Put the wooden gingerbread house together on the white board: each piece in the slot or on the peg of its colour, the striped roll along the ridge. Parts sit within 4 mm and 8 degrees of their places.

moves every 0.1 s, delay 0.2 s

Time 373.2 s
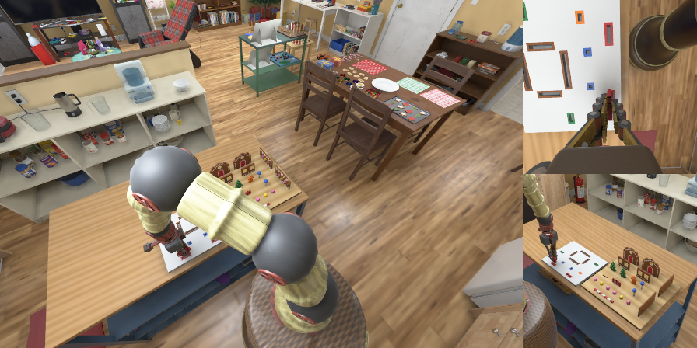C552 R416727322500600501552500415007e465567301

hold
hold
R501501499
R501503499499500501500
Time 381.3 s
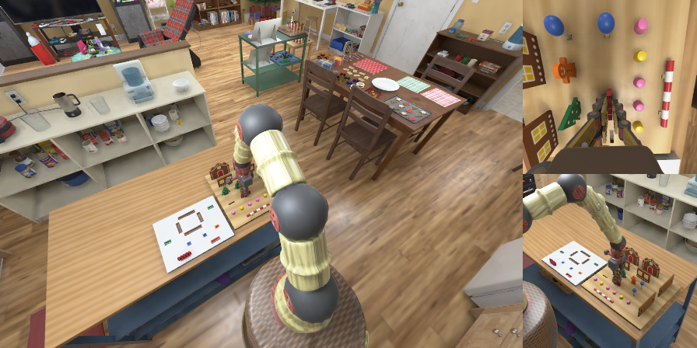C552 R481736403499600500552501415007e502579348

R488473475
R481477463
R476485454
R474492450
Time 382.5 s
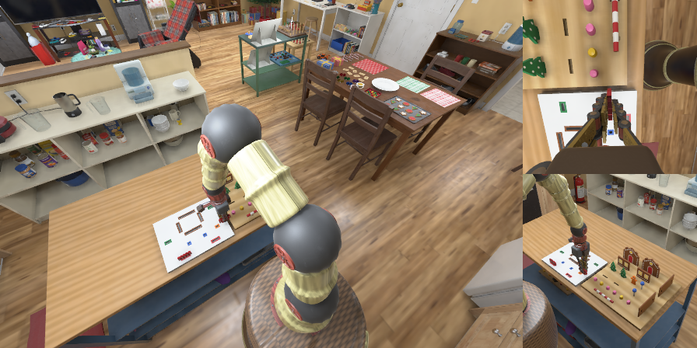C552 R455724355500600500552501415007e487561318

R486510471
R492511483
R498511492
R501506498
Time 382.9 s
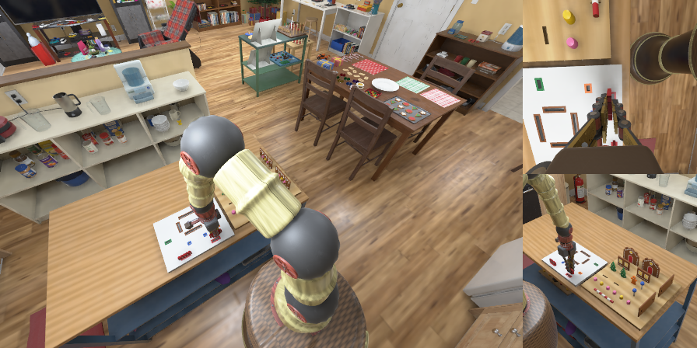C552 R448727342500600500552500415007e482563314

hold
R501498500
hold
hold
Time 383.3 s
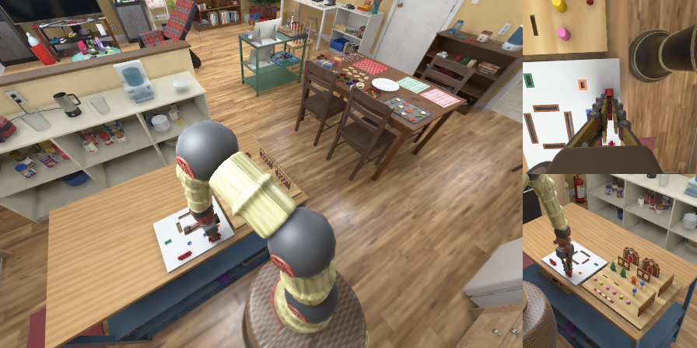C552 R447730340499600499552500415007e480565314

hold
R502499501
hold
hold
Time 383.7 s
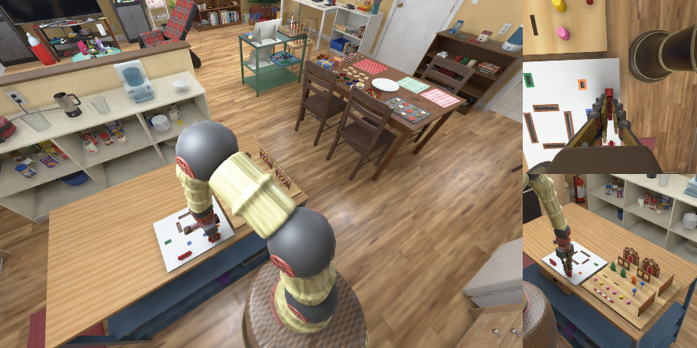C552 R447730340499600499552500415007e479565314

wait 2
R501500500
R501501500
R501501500
R501501500
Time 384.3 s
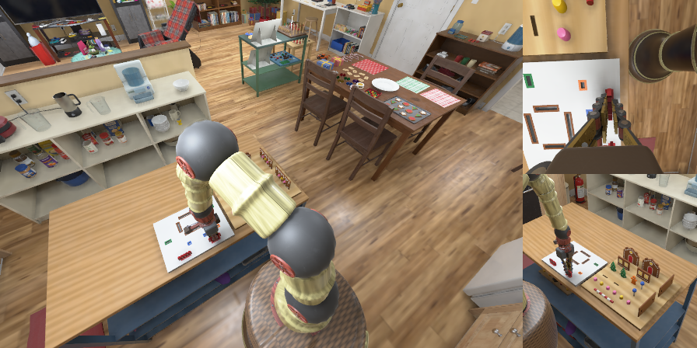C552 R447731340499600499552500415007e479565315

R501502499
R501502499
R501503500
R502504500
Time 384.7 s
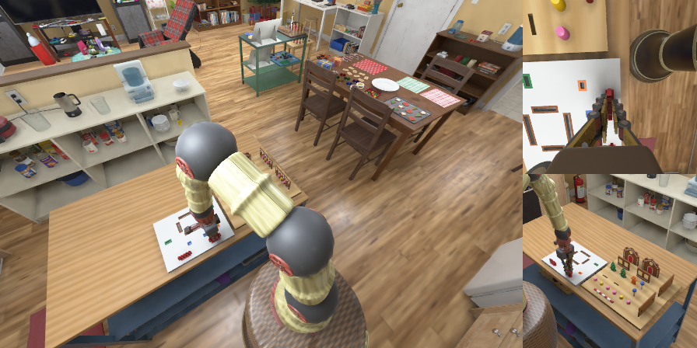C552 R447732340499600499552500415007e479566315

R502505500
R501503500
Re492501504
hold
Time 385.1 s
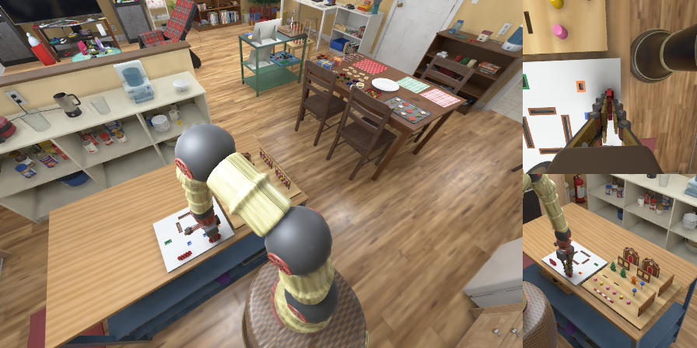C552 R447734340499600499552500415007e477568316

hold
R502499499500500500519
hold
hold
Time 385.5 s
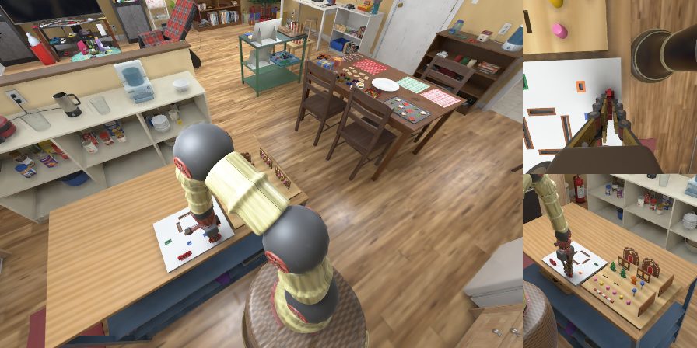C552 R447735340499600500552500415007e477568316

hold
hold
R501498500
hold
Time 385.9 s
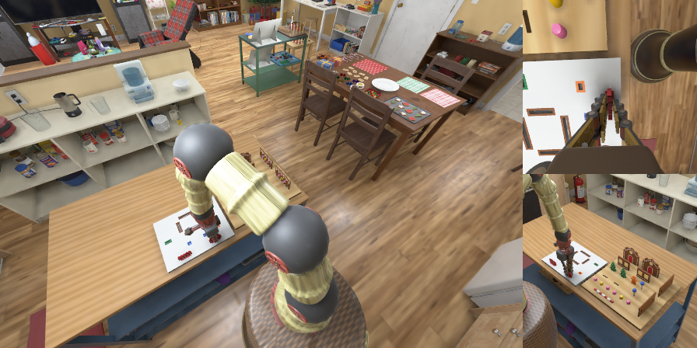C552 R447735340499600500552500415014e477568316

hold
hold
hold
R502491500
R502483500
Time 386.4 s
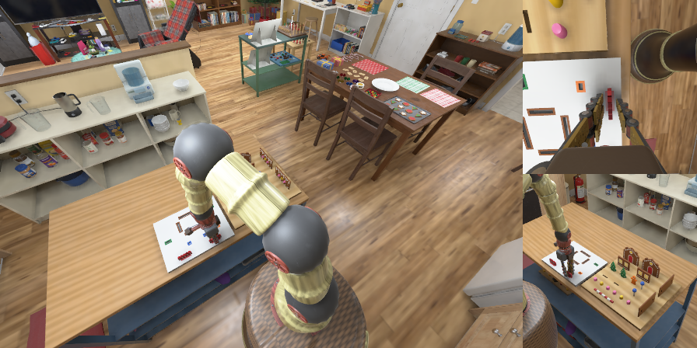C552 R447735340499600500552500415026e477568316

R503477502
R506477505500500500510
R514479517
R523482530500500500500
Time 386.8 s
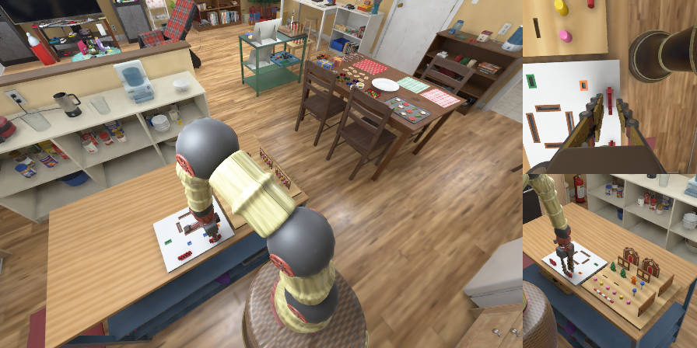C552 R448728341499600500552500415026e480564314

R531486540
R534488543
R535490544
R535491544
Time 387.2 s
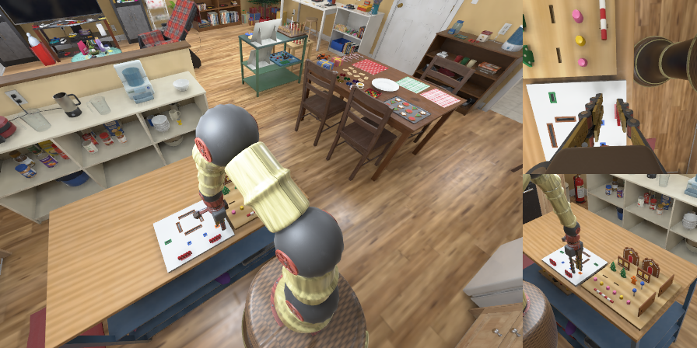C552 R457721354499600499552500415031e489559318

R535493544
R535494545
R536494545
R536494545
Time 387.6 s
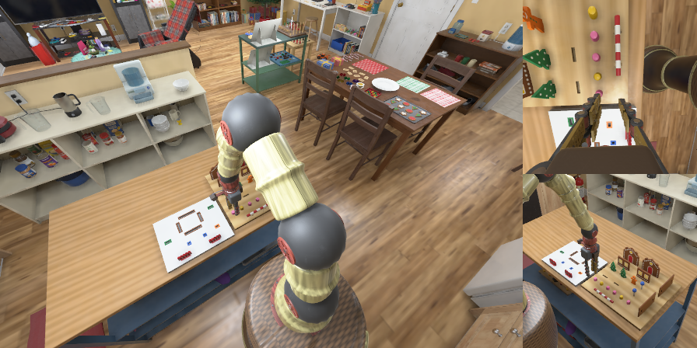C552 R473718375498600499552500415036e501559328

R535495545
R535496545
R535497545
R535497544
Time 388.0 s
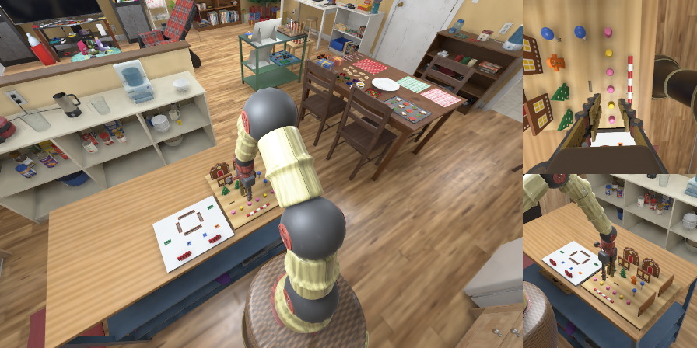C552 R486717391498600499552500415036e507561334

R533498543
R531500540502500500500
R526504533
R520505526
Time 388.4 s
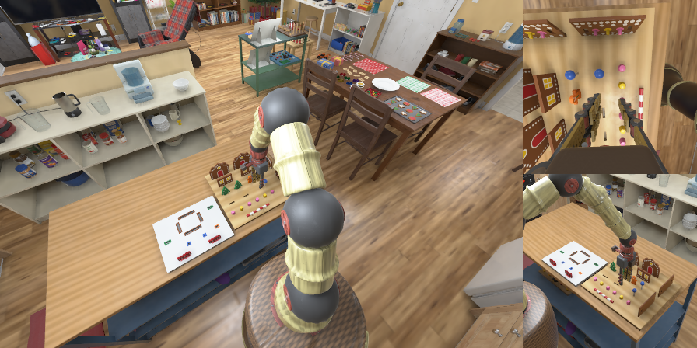C552 R500716410498600499552500415036e515566343

R512507516
R506508507
R502505501
hold
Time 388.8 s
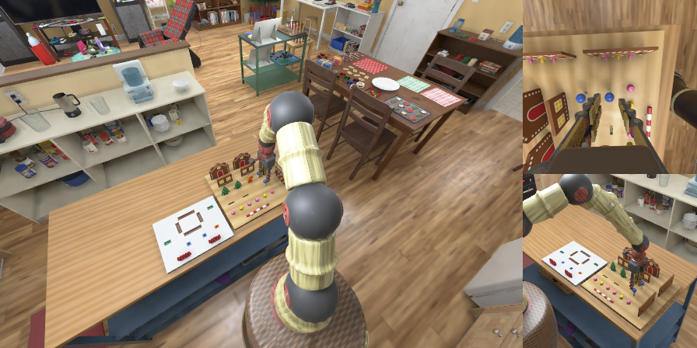C552 R508720419498600500552501415036e520572350

hold
hold
hold
hold
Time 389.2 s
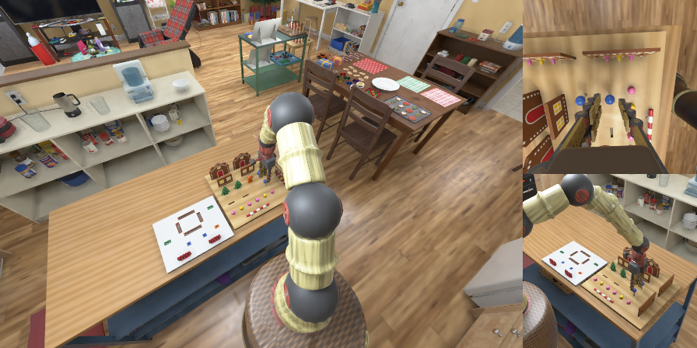C552 R509720420498600501552501415036e520573350

R499498498
R498498497
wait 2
R500498499
hold
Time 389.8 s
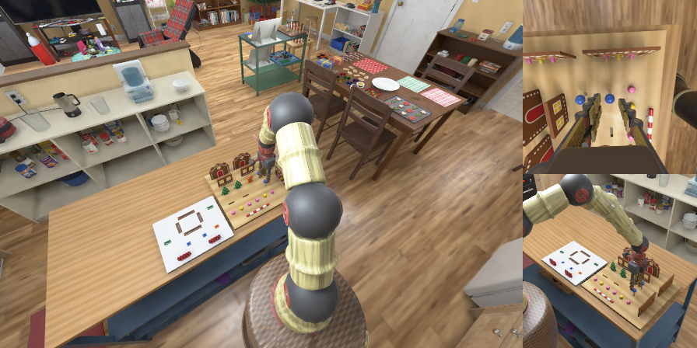C552 R508720420499600501552501415036e520572350

R500501499
R500505499
R501510499499500499500
R500513499
R500513498500500500490
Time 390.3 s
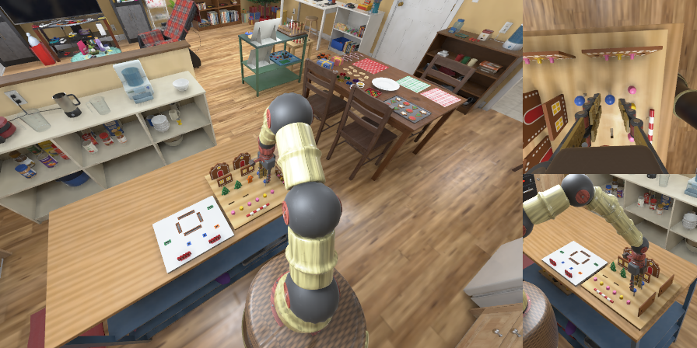C552 R508723420499600500552500415036e520575352

R500510498
R500505498
hold
hold
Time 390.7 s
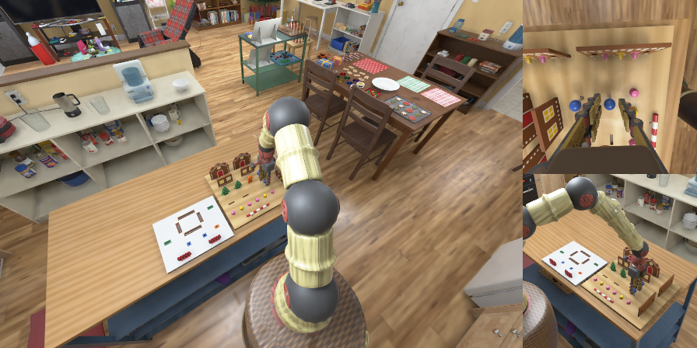C552 R508728420499600500552500415036e520577353

hold
R500498499500500500471
hold
hold
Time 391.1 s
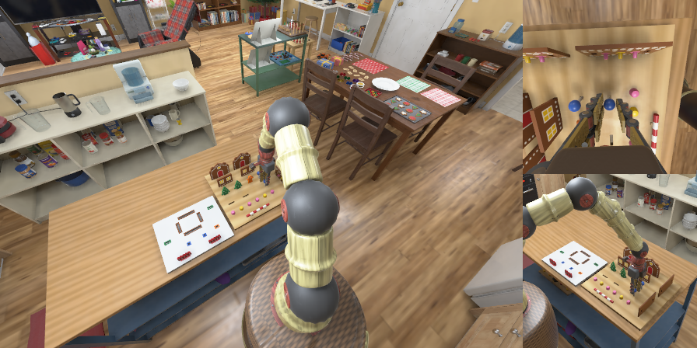C552 R508728420499600500552500415023e519578354

hold
hold
hold
hold
